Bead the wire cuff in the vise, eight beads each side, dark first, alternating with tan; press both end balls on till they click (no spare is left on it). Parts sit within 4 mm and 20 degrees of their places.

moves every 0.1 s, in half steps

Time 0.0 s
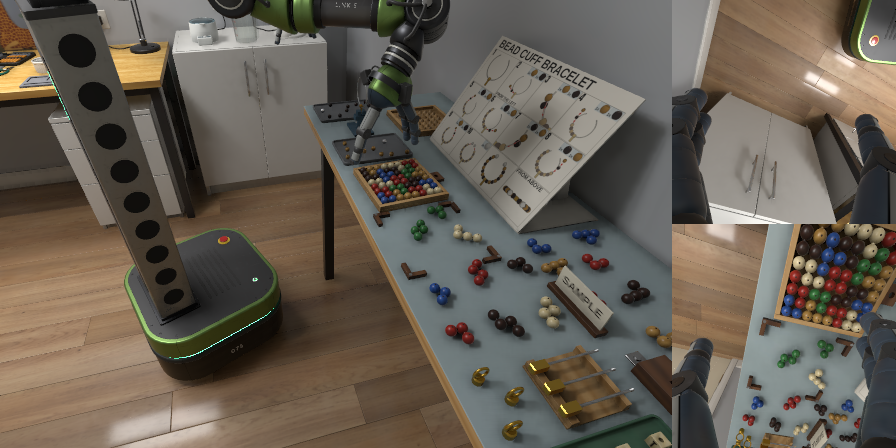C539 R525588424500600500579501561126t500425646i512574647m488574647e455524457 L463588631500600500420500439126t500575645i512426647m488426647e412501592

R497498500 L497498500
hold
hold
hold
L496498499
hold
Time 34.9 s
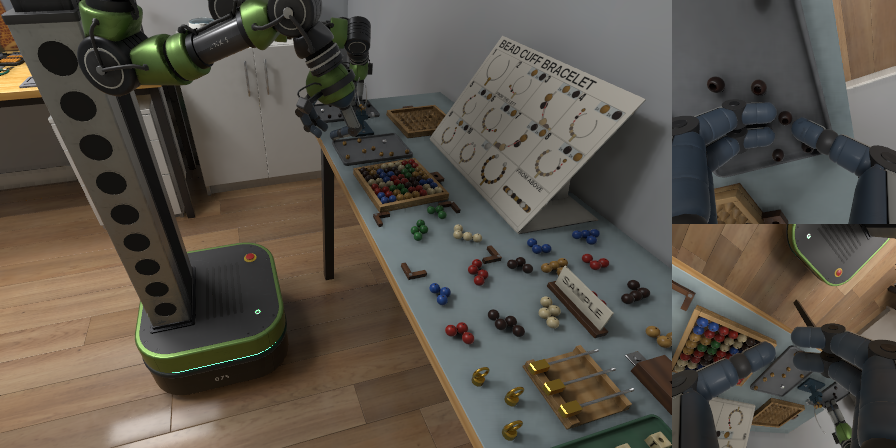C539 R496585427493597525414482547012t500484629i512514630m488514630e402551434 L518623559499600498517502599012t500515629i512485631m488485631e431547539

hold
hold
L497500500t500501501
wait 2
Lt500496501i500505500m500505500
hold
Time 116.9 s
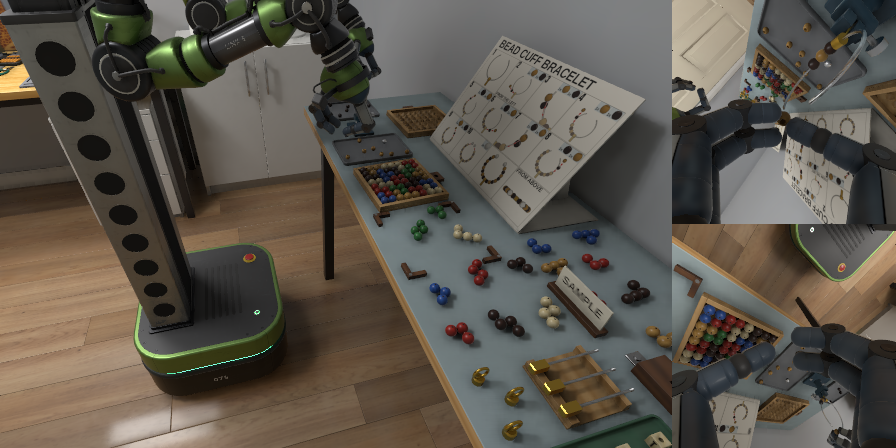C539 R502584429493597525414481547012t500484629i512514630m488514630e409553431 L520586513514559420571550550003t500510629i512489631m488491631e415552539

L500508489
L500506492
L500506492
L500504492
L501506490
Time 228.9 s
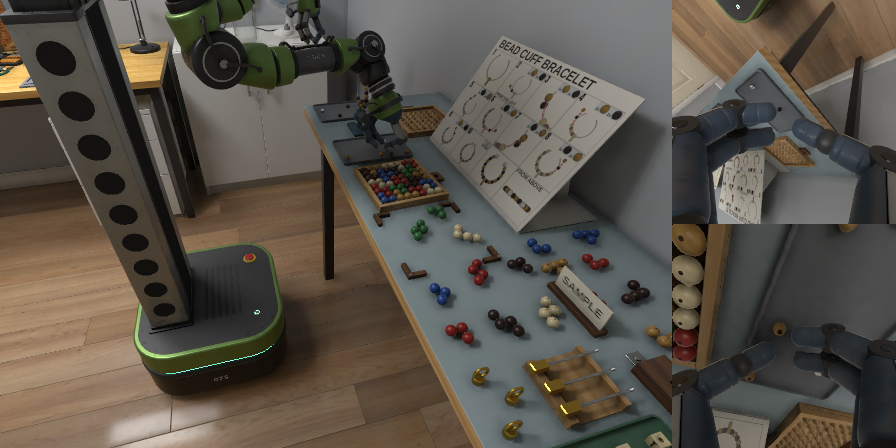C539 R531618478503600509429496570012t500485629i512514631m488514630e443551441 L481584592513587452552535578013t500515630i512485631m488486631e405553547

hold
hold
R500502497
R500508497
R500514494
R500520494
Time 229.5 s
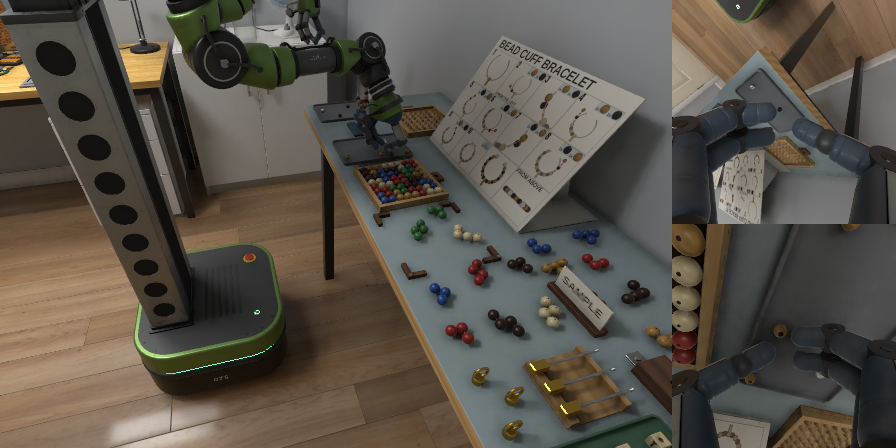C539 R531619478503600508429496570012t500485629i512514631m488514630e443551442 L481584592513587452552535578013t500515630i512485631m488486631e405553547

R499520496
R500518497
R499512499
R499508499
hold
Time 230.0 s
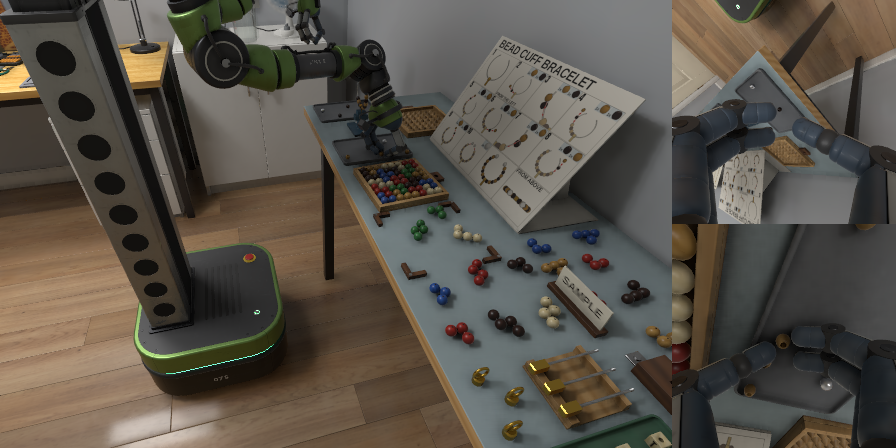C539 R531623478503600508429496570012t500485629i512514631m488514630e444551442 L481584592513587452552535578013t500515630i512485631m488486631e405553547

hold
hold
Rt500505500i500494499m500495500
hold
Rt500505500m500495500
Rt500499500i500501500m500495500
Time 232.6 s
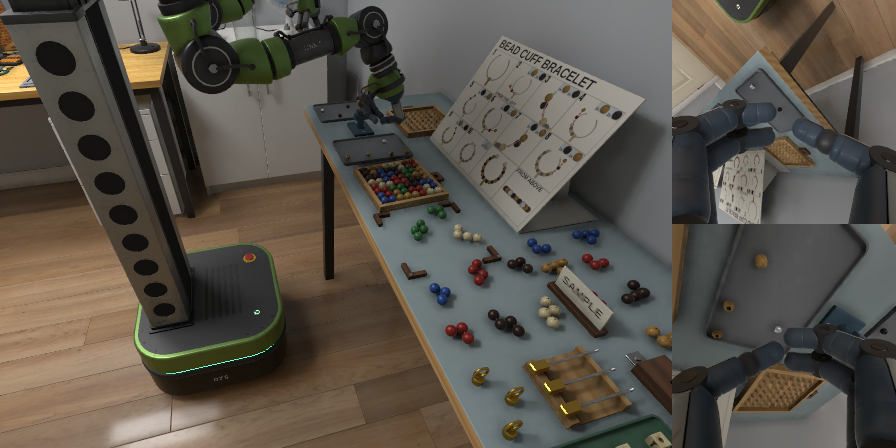C539 R528602486497594533421478557000t500492629i512508630m488506630e440552438 L481584592513587452552535578013t500515630i512485631m488486631e405553547

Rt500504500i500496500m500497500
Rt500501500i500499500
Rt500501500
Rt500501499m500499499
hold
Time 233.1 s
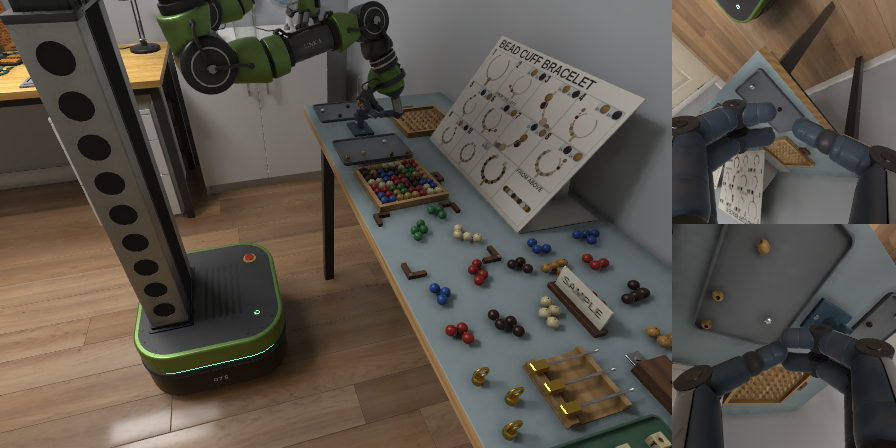C539 R528601488496593536420475555000t500494629i512506630m488505630e439552438 L481584592513587452552535578013t500515630i512485631m488486631e405553547

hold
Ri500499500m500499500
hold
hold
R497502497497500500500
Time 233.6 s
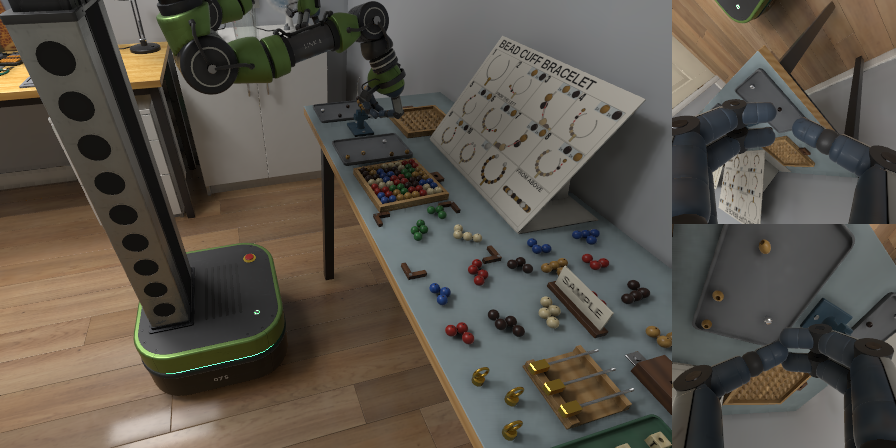C539 R528601488496593536420475555000t500494629i512505630m488504631e439552438 L481584592513587452552535578013t500515630i512485631m488486631e405553547

R494506494496498499500t500497500i500503500m500502500
R489514492490496499500t500493500i500507500m500507500
R484524487486494497500t500491500i500508500m500510500
R480534483480492497500i500507500m500508500
R477542477475492497500
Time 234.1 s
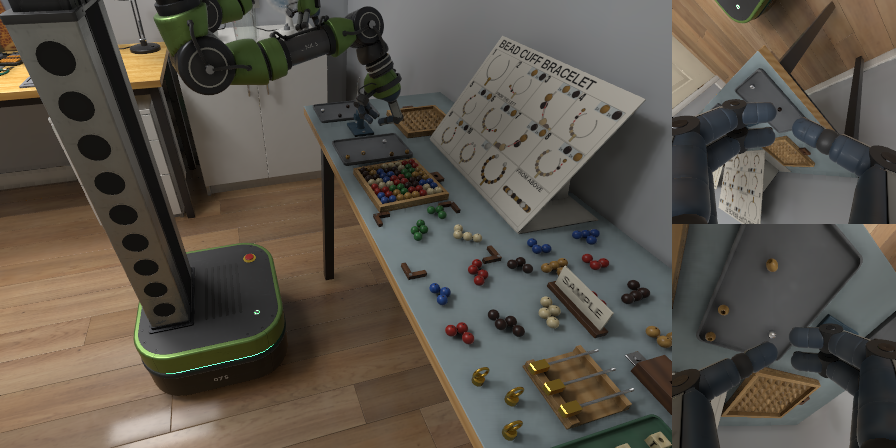C539 R526605485496596528418481554010t500486629i512513630m488513630e438552438 L481584592513587452552535578013t500515630i512485631m488486631e405553547

R475548475470490496500
R472550475470490496500
R475546477470490496500
R477540480475492497500
R482532484480492497500
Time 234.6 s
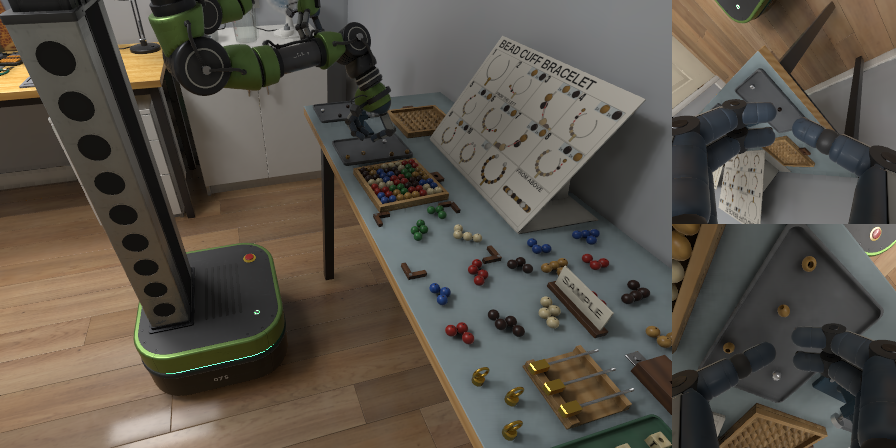C539 R521615480497600508414494551012t500485629i512515630m488514631e435553438 L481584592513587452552535578013t500515630i512485631m488486631e405553547

R484526484484494499500
R489518489489496497500
R492512492
R496508496496498499500
hold
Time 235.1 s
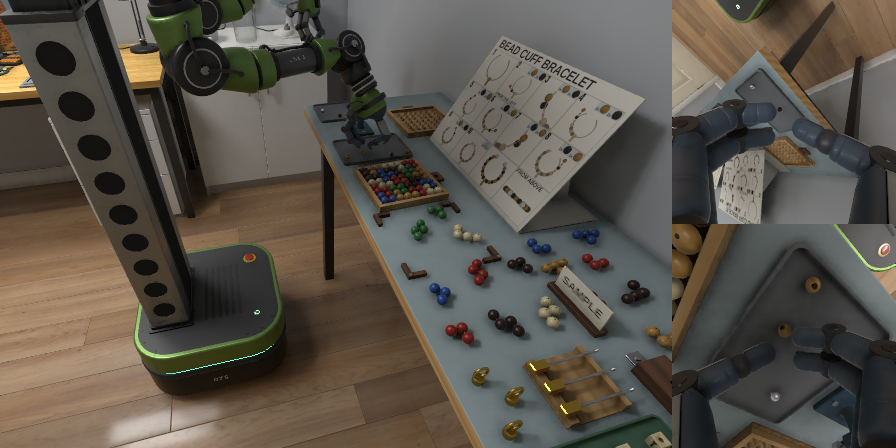C539 R519618479498600501413498549012t500485629i512515630m488514631e434553437 L481584592513587452552535578013t500515630i512485631m488486631e405553547

R499500499
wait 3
R501500499499496496500
R504500499499492493500
R504500499496488490500
R504500499494488489500
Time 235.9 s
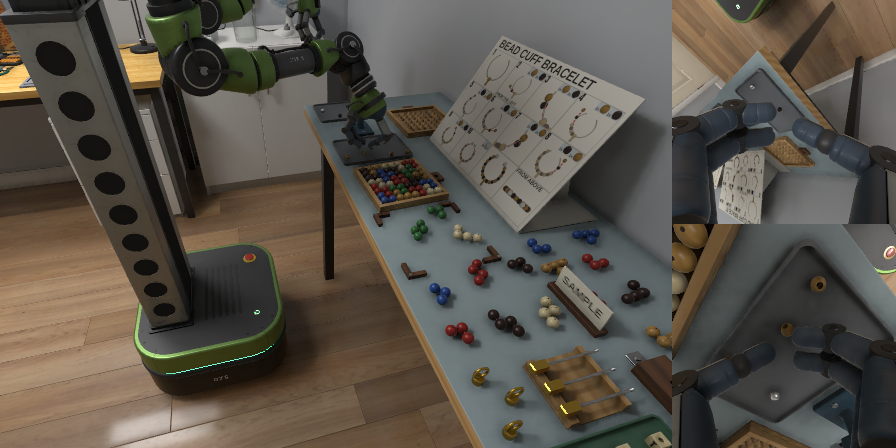C539 R520618479501600500411501546012t500485629i512515630m488514631e434553437 L481584592513587452552535578013t500515630i512485631m488486631e405553547

R504500499494486489500
R506500497496488490500
R506500497496488490500
R504500499497490492500
R504500499497490492500
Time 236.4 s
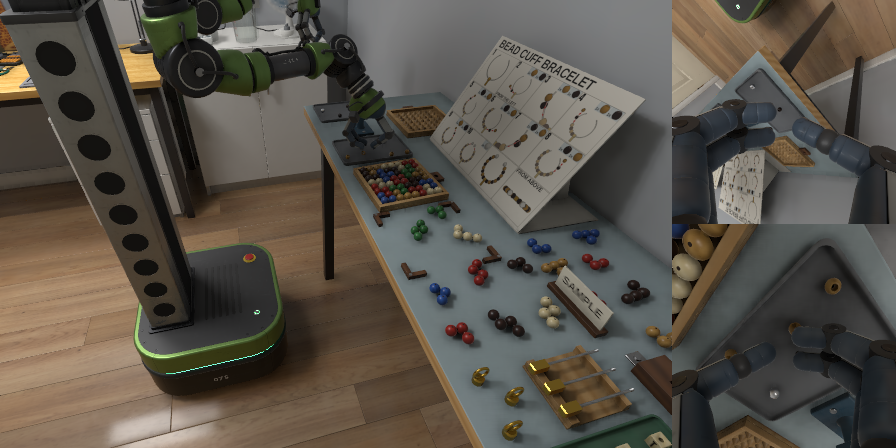C539 R522618478508600497408509538012t500485629i512515630m488514631e432553436 L481584592513587452552535578013t500515630i512485631m488486631e405553547

R504500499497492492500
R501502499497492492500
R501506499
R500508497
R500508500
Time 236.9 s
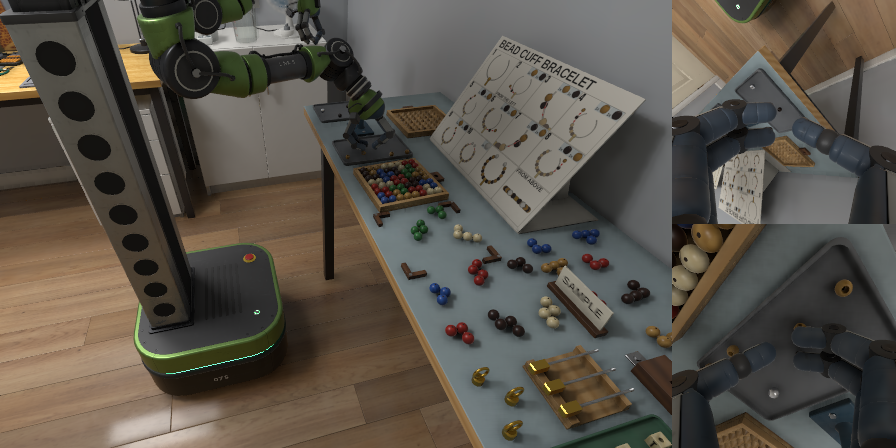C539 R522619478513599495407514533012t500485629i512515630m488514631e430553435 L481584592513587452552535578013t500515630i512485631m488486631e405553547

R500508500
R500504503
R500502506
R500500508i500500501
R500502508
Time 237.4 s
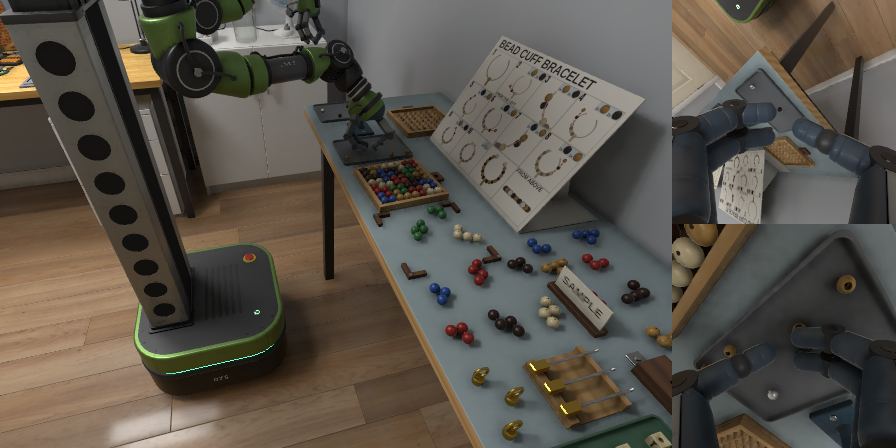C539 R523620479513599496407514533012t500485629i512514630m488514631e431553436 L481584592513587452552535578013t500515630i512485631m488486631e405553547

R503502508
R503502508i500501502
R503500508i500502502
R501500510
R500494506
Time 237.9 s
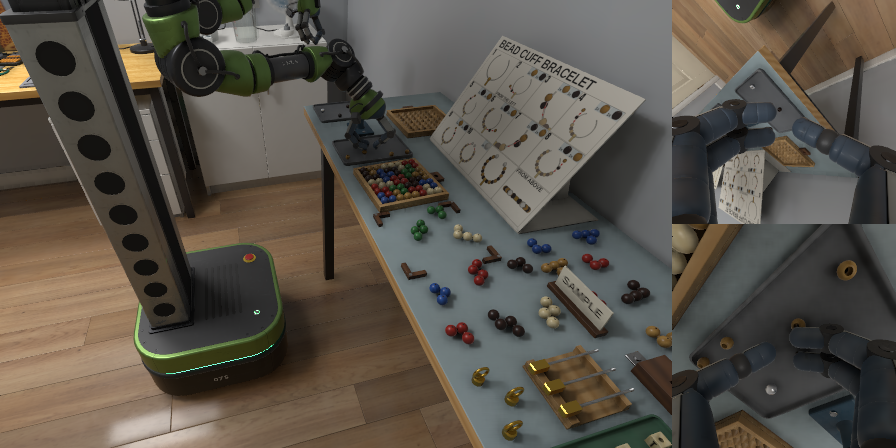C539 R523620482513599495407514533012t500485629i512513630m488514631e433553437 L481584592513587452552535578013t500515630i512485631m488486631e405553547

R499488501i500503502
R494486497501500504500
R490488496504500510500i500501500
R487492496506500514500i500499499
R484494496506500514500
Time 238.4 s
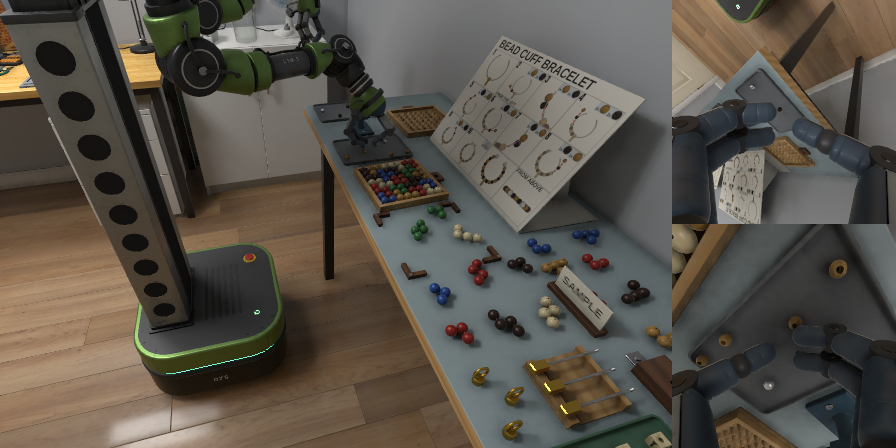C539 R522618482509600497406510534013t500485629i512515631m488514631e433553437 L481584592513587452552535578013t500515630i512485631m488486631e405553547

R486496494506500514500
R487498496504500513500
R489498494503500511500
R490498496503500508500
R493498496503500506500
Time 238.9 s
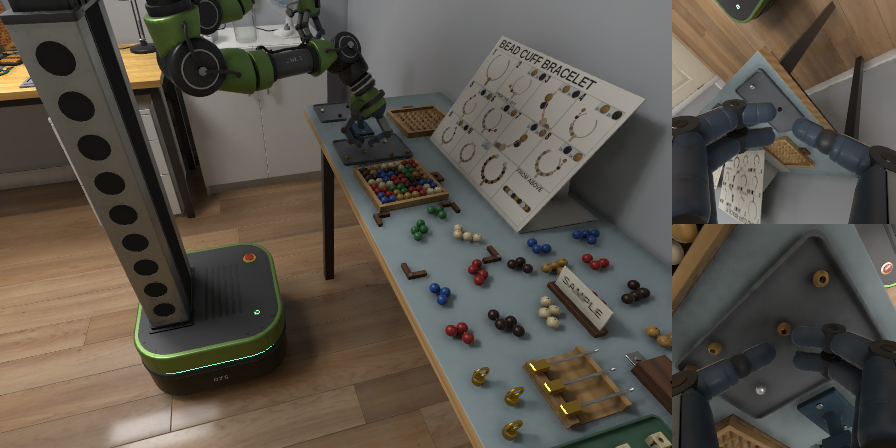C539 R520618481500600500406500534012t500485629i512515631m488514631e433553437 L481584592513587452552535578013t500515630i512485631m488486631e405553547

R494498497501500504500
hold
hold
hold
R499504499
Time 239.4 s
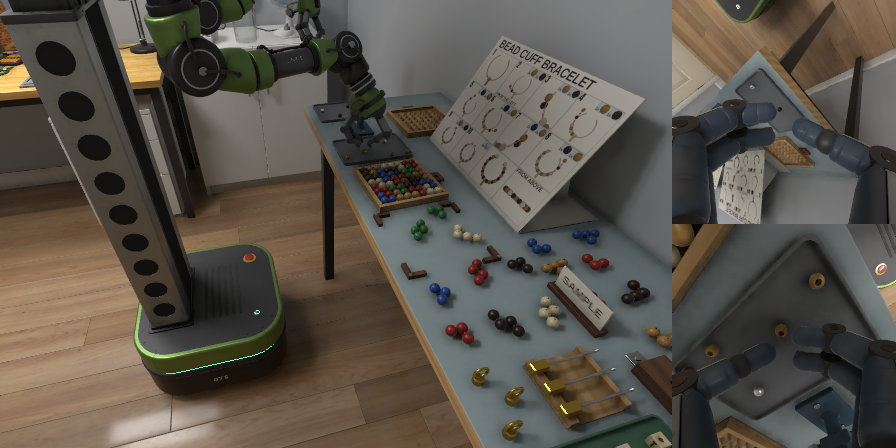C539 R519618481498600500406498534012t500485629i512515631m488514631e433553437 L481584592513587452552535578013t500515630i512485631m488486631e405553547

R500510497
R500516497
R500520497
R500520497
R499518499
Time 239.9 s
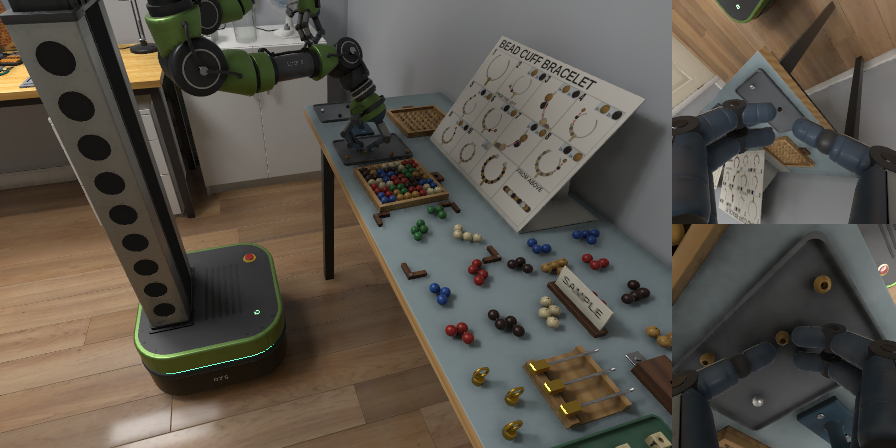C539 R519622481498600500406498534012t500485629i512515631m488514631e434553437 L481584592513587452552535578013t500515630i512485631m488486631e405553547

R499512499
R499508499
R499504499
hold
hold
Rt500503501i500496500m500496500
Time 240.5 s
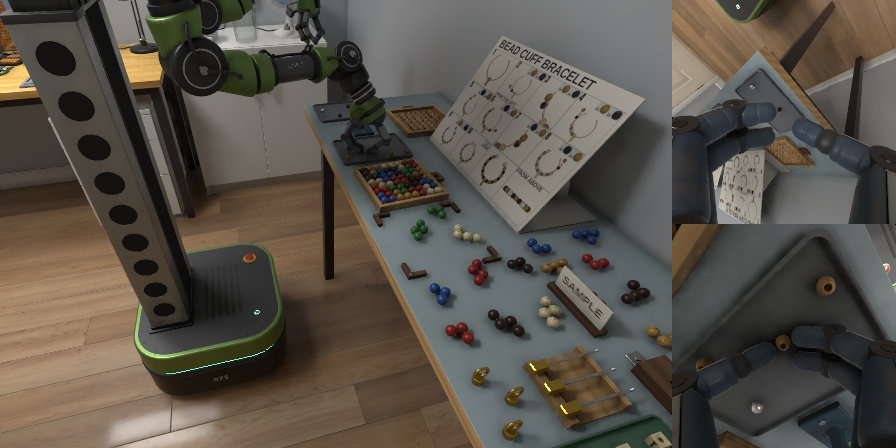C539 R519623481498600500406498534012t500485629i512515631m488514631e434553437 L481584592513587452552535578013t500515630i512485631m488486631e405553547

Rt500504501i500495500m500495500
Rt500504501i500495500m500495500
Rt500505500i500495500m500495500
Rt500500499i500500499m500495500
Rt500499500i500500499m500495500
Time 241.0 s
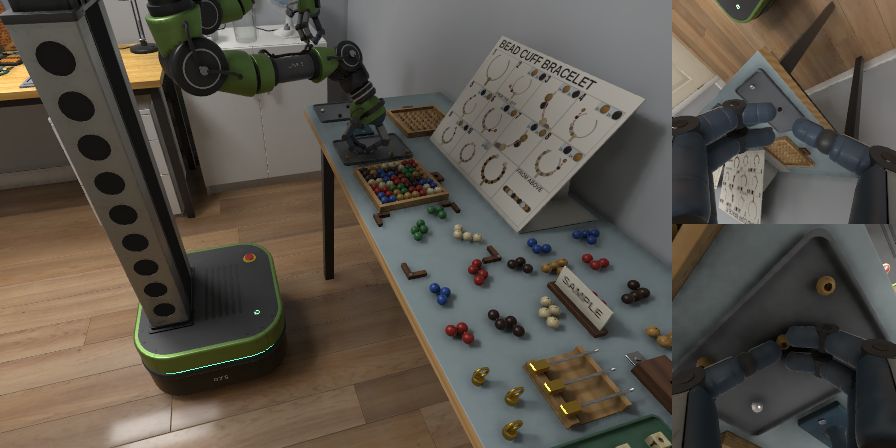C539 R519623481498600500406498534003t500489630i512511631m488507631e434553437 L481584592513587452552535578013t500515630i512485631m488486631e405553547

Rt500502499i500498499m500500499
hold
hold
hold
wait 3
R499498499
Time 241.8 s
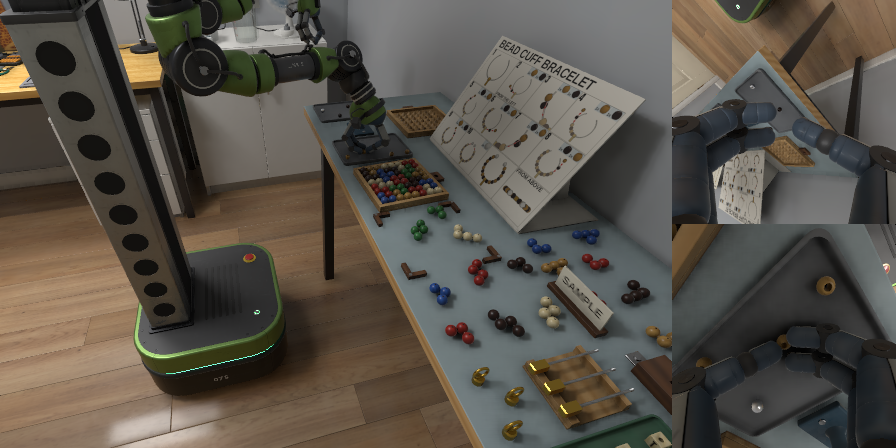C539 R519623481498600500406498534002t500490629i512511631m488507630e434553437 L481584592513587452552535578013t500515630i512485631m488486631e405553547

R499496499
R499490499
R499482499503500500500
R500466503504500501500
R500450508511500503500
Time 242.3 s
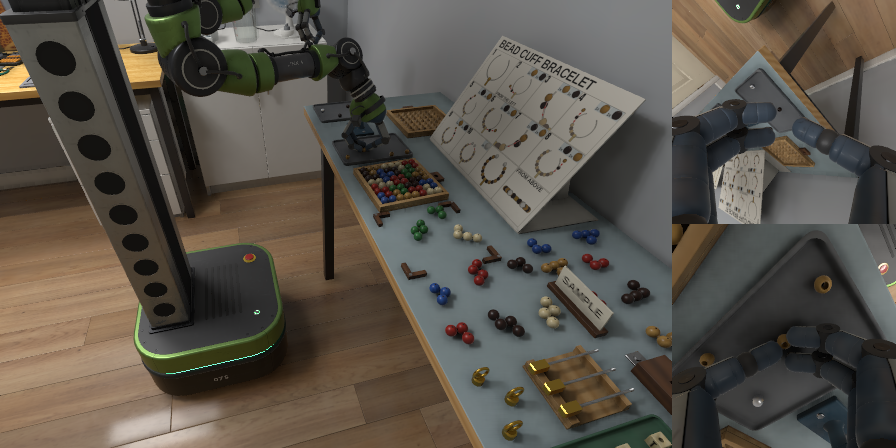C539 R519621481498600501406498534002t500490629i512511631m488507630e433553437 L481584592513587452552535578013t500515630i512485631m488486631e405553547

R503434517518498507500
R503422525528498508500
R507410533535498513500
R508400540542500514500
R508396542544500516500
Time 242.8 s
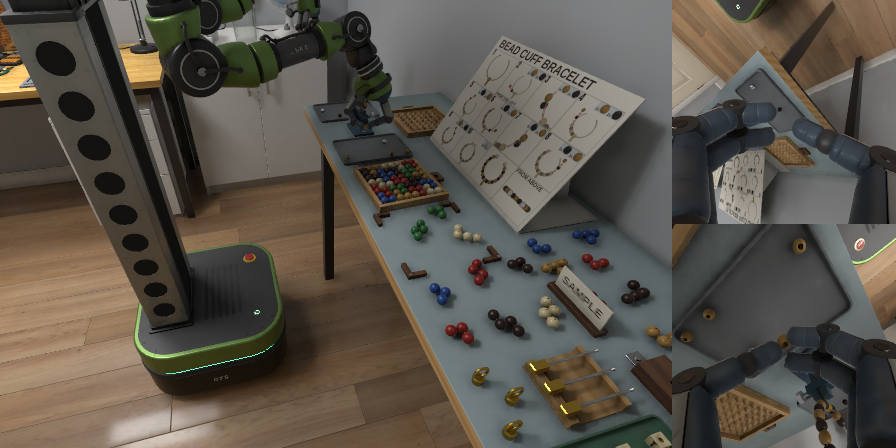C539 R520605487492598520406486532002t500490629i512511632m488507630e434553436 L481584592513587452552535578013t500515630i512485631m488486631e405553547

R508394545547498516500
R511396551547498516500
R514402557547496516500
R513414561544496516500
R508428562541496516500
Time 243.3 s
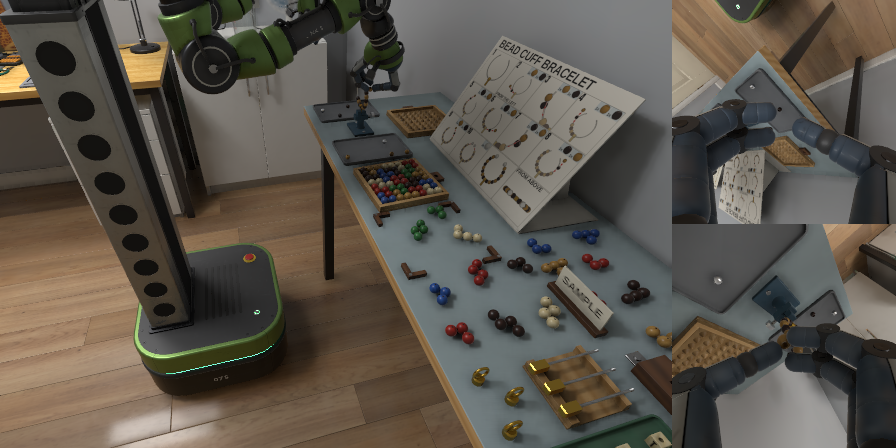C539 R522585498481585549408467523002t500490629i512511632m488507630e441552438 L481584592513587452552535578013t500515630i512485631m488486631e405553547

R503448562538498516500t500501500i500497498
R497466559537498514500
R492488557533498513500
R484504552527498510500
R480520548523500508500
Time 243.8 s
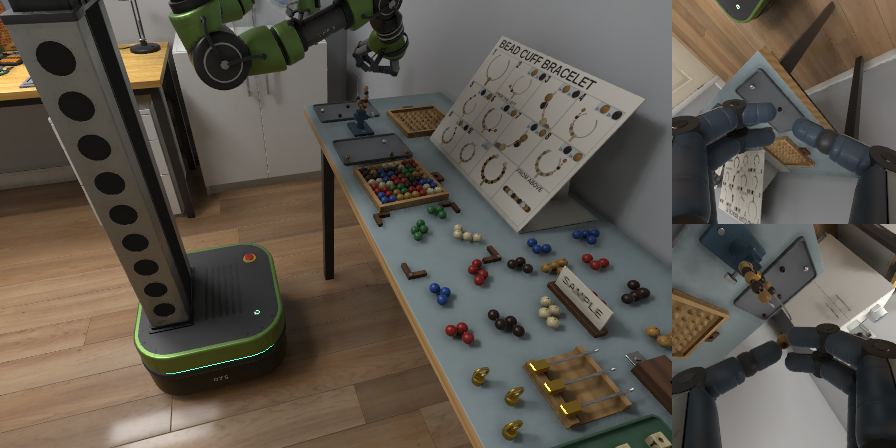C539 R522578511473569567412454511002t500490630i512511631m488507630e445551440 L481584592513587452552535578013t500515630i512485631m488486631e405553547

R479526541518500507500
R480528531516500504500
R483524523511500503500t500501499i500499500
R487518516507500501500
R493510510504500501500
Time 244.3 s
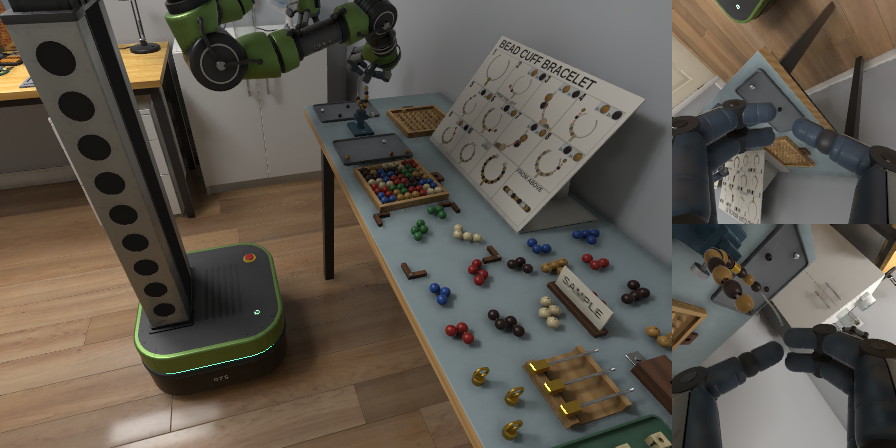C539 R518583518470561574414450506000t500491629i512508630m488507630e443551440 L481584592513587452552535578013t500515630i512485631m488486631e405553547

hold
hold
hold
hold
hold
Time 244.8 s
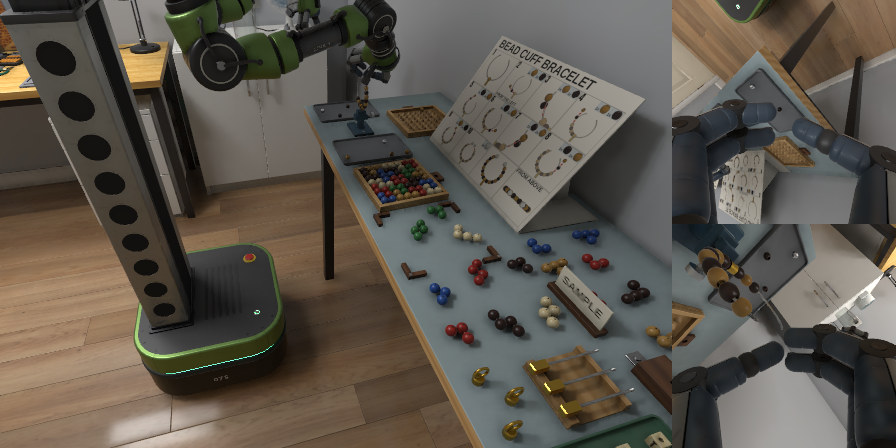C539 R518584519470560574414450506000t500491629i512508630m488507630e443551440 L481584592513587452552535578013t500515630i512485631m488486631e405553547

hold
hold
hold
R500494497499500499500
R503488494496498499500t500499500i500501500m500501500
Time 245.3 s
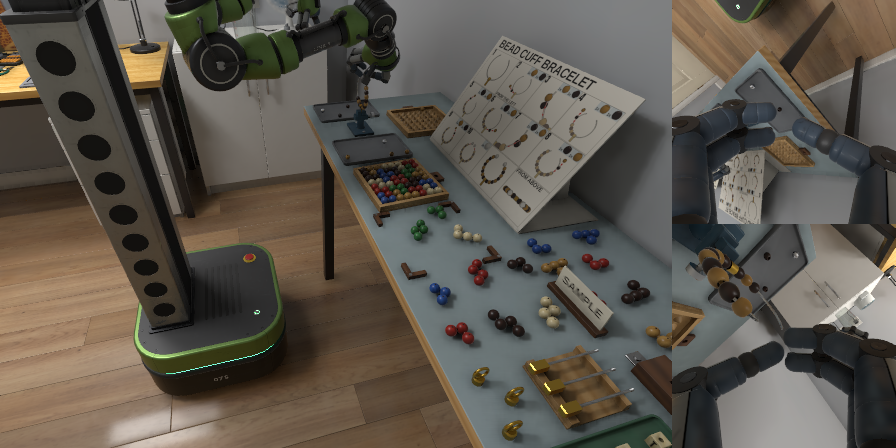C539 R518584519470560574414450506000t500491629i512508630m488507630e443551440 L481584592513587452552535578013t500515630i512485631m488486631e405553547

R510478487490498496500t500496501i500504501m500504501
R516470482486498494500t500494501i500506501m500506501
R525466472477496492500t500494501m500506501
R533470462472494489500i500503500
R542490449466494486500m500502500
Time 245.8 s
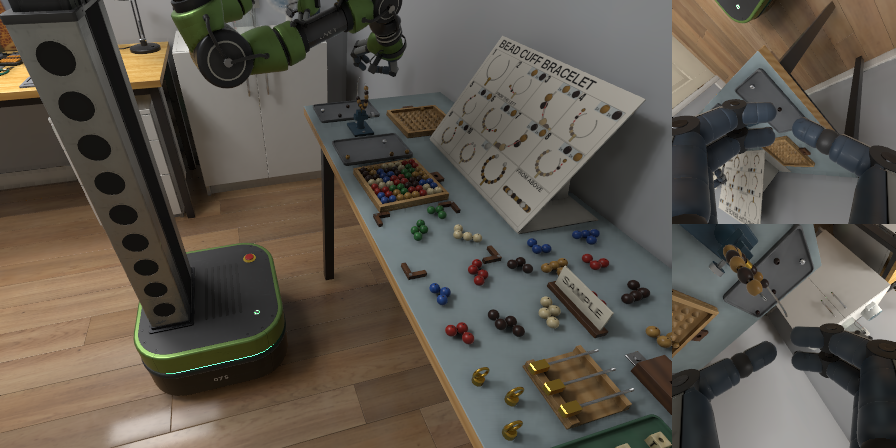C539 R522579515471569566412454510011t500485630i512514631m488514631e447550441 L481584592513587452552535578013t500515630i512485631m488486631e405553547

R548516435462492484500
R550544425458492483500
R548562421458492480500
R540576421456492479500
R531582424456494479500
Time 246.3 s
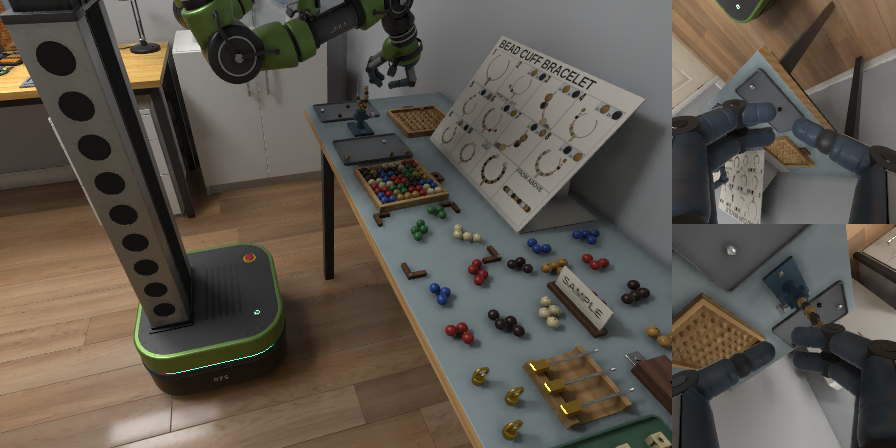C539 R532587500478588543406469515013t500484630i512514631m488514631e451549443 L481584592513587452552535578013t500515630i512485631m488486631e405553547

R521588428458494477500
R514590432459494479500
R508588438463494480500
R506580443467496482500
R503572452470496484500
